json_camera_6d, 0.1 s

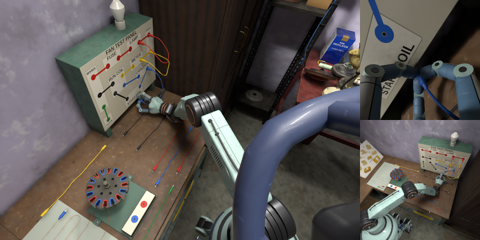R -226 -112 1104, -89 -32 33, 4 66 75, 7, tips 0 -13 132, 10 3 130, -11 4 131. Base. Camera 852, 5 -63 -77
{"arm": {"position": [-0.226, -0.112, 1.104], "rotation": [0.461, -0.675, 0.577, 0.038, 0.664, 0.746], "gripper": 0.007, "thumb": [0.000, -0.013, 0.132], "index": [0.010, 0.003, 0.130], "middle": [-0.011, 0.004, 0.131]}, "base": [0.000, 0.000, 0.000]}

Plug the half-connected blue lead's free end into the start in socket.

{"arm": {"position": [-0.224, -0.117, 1.097], "rotation": [0.461, -0.673, 0.578, -0.019, 0.644, 0.765], "gripper": 0.000, "thumb": [0.000, -0.005, 0.126], "index": [-0.002, -0.001, 0.124], "middle": [0.002, -0.001, 0.123]}, "base": [0.000, 0.000, 0.000]}
